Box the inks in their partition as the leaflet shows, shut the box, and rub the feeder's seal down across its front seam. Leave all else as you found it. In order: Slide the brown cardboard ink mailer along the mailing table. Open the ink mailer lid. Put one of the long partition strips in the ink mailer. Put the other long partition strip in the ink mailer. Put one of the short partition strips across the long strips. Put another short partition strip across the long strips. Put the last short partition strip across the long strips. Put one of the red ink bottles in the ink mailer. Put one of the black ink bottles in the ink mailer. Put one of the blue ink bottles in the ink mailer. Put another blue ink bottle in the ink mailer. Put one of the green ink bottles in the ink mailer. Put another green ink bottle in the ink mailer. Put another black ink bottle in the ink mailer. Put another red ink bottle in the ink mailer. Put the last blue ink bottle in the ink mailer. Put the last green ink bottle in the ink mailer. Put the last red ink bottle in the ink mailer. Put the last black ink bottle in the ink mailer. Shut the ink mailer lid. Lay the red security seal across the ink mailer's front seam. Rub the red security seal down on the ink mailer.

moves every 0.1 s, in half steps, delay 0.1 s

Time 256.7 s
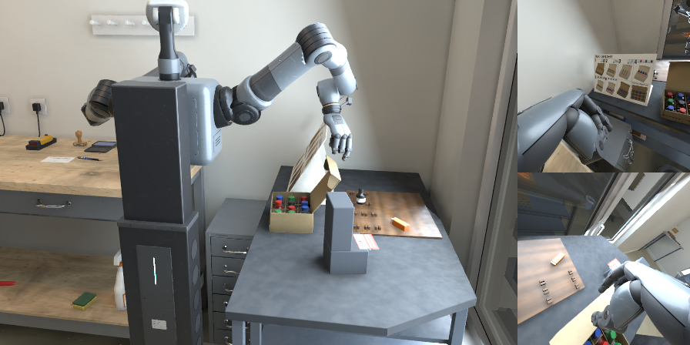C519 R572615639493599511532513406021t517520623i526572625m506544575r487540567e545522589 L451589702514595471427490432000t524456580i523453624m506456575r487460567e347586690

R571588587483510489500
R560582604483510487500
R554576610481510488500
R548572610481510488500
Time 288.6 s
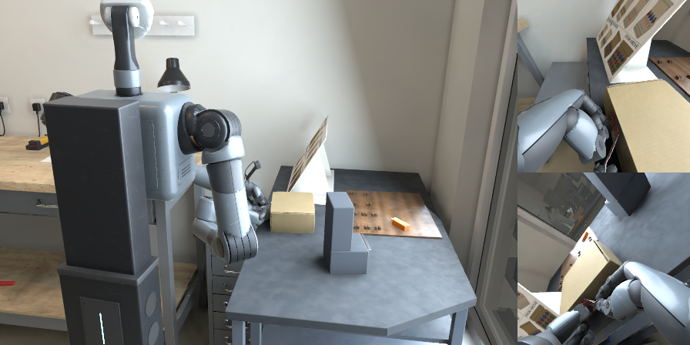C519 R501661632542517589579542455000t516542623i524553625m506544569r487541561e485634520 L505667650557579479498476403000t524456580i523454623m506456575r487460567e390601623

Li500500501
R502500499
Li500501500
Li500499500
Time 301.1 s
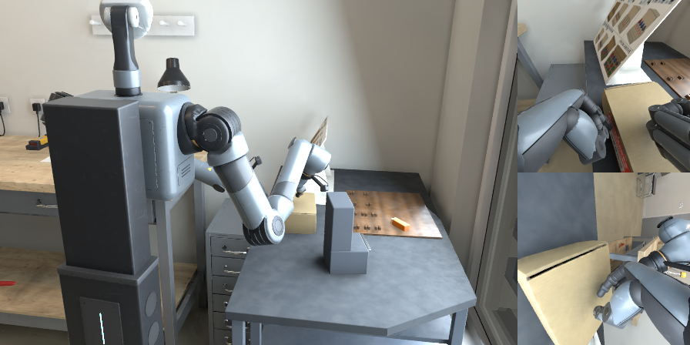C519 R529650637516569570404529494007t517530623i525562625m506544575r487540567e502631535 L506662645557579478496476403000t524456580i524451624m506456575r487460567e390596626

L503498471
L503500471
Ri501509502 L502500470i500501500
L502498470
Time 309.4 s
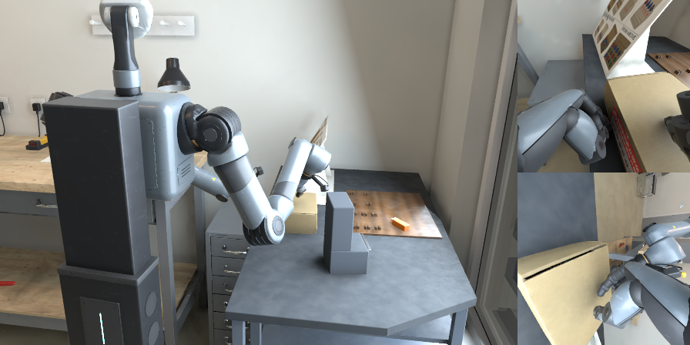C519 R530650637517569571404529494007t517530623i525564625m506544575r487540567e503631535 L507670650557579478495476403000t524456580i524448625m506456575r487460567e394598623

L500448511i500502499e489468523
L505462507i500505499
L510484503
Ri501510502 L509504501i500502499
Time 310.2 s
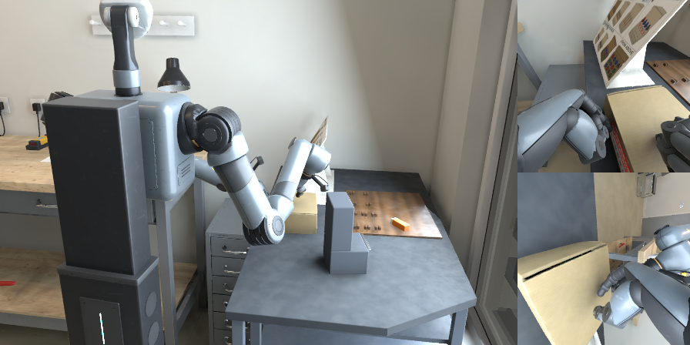C519 R529650637517569570405529494007t517530623i525563625m506544575r487540567e503631535 L508665652557579478496476403000t524456580i523455623m506456575r487460567e394596624

L505530496i500497501
L506528498
L506526498
L506516498i500496502
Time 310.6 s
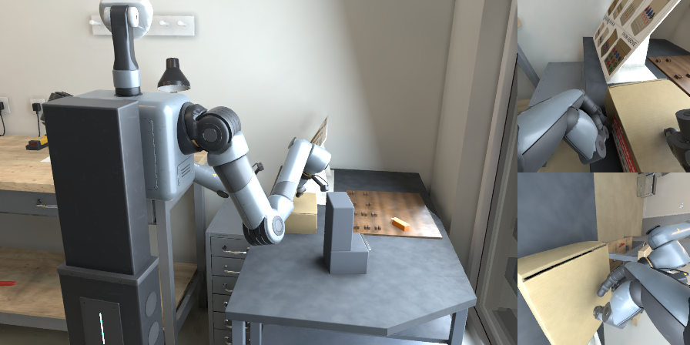C519 R529650637517569570405529494007t517530623i525563625m506544575r487540567e503631535 L508670652557579478495476403000t524456580i523456622m506456575r487460567e395599622

Li500495502
Li500496502
Ri501511503
L503502501i500497501
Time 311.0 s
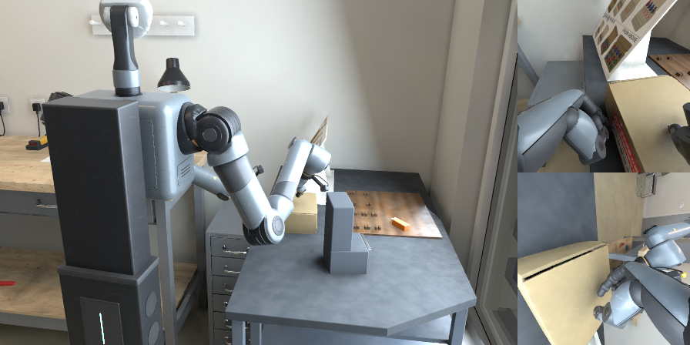C519 R529650637517569570405529494007t517530623i525563625m506544575r487540567e503631535 L508671652557579478495476403000t524456581i523454623m506456575r487460567e396599622

L485494505e482492515
R498508501 L465482515e459484529
R498492501 L451456536i500500499e446470540
R497472497t500498500i501512501 L450432556i500501500e443456543
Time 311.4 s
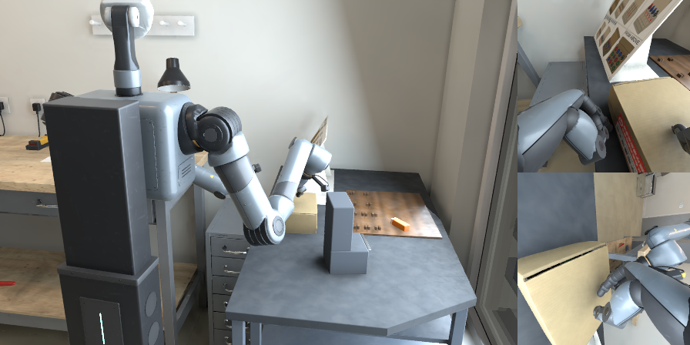C519 R530649637517569570404529494008t517530623i525564626m506544575r487540567e503631535 L503668654557579478495476403000t524456581i524452624m506456575r487460567e388596627

R491446480t500493500i502515499 L451418566e447444542
R485430459t500489500i501505498 L452418562e451442536
R479424440i500499498e508494457 L462430549e461450527
R475426430e518488443 L472452535
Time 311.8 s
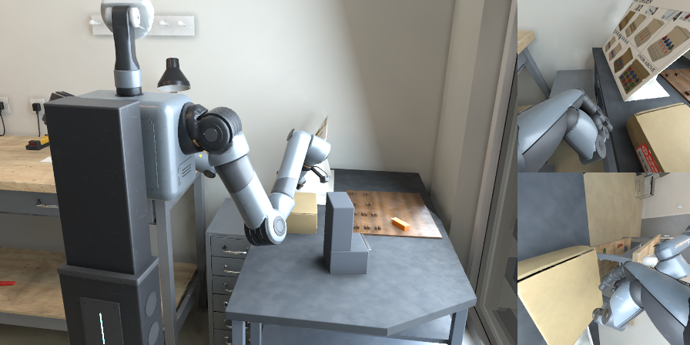C519 R526635630517569570405529494024t517520623i526577625m506544575r487540567e504630531 L491650668557579478496476403000t524456580i523453624m506456575r487460567e377584635

R479442442500500500500e522482443 L487476517
R486462460i500498500e524480455 L496494506
R491482482i500499500e517488475
hold
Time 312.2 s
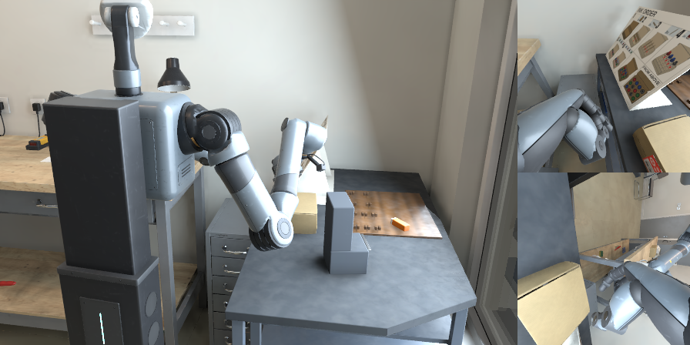C519 R523626620517569570405529494024t517518623i526574625m506544575r487540567e508627521 L490646670557579478496476403000t524456580i524453624m506456575r487460567e376582636

hold
L500500500
R500498500
hold
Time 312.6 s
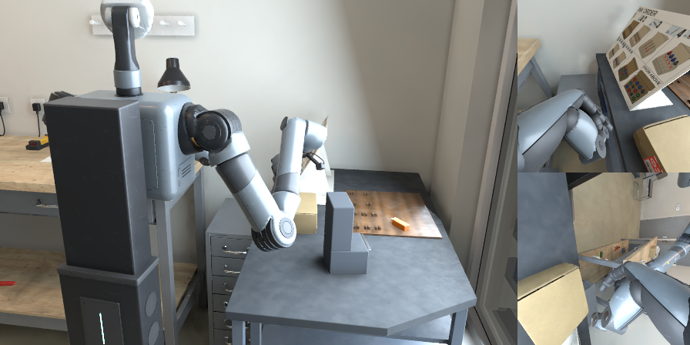C519 R523626620517569570405529494024t517518623i526574625m506544575r487540567e508627521 L490647671557579478496476403000t524456580i524453624m506456575r487460567e376582636

hold
L497500499
hold
hold
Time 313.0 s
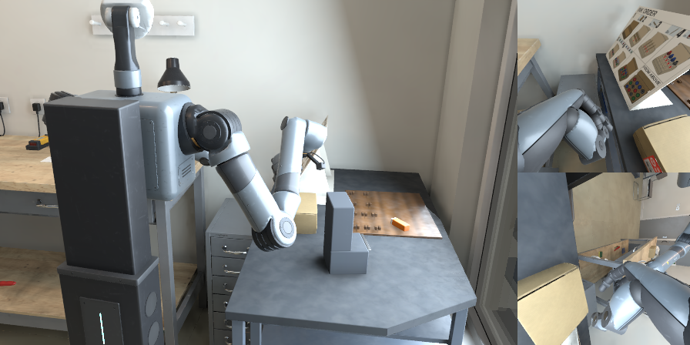C519 R523626620517569570405529494024t517518623i526574625m506544575r487540567e508627521 L489647670557579478496476403000t524456580i524453624m506456575r487460567e375582636

L500500500
hold
hold
hold
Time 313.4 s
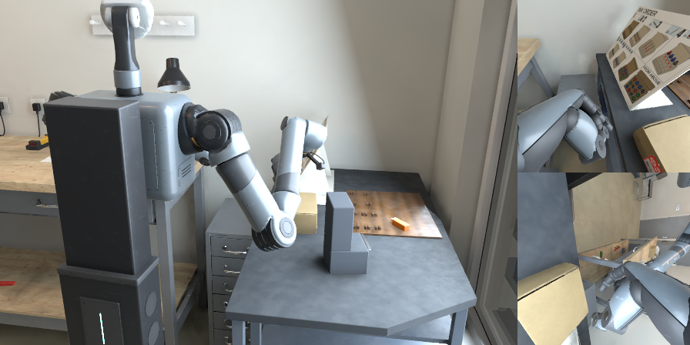C519 R523626620517569570405529494024t517518623i526574625m506544575r487540567e508627521 L489647670557579478496476403000t524456580i524453624m506456575r487460567e375582636

hold
hold
hold
hold
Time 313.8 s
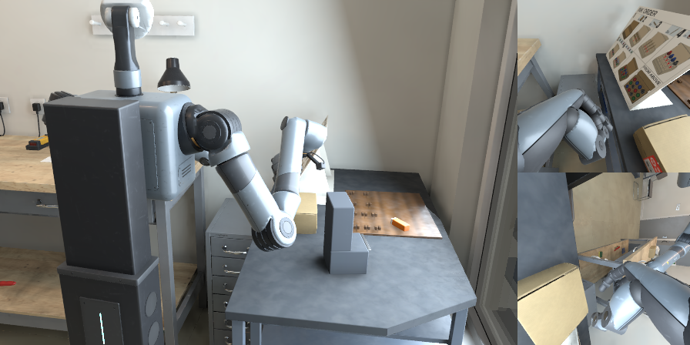C519 R523626620517569570405529494024t517518623i526574625m506544575r487540567e508627521 L489647670557579478496476403000t524456580i523453624m506456575r487460567e375582636

done
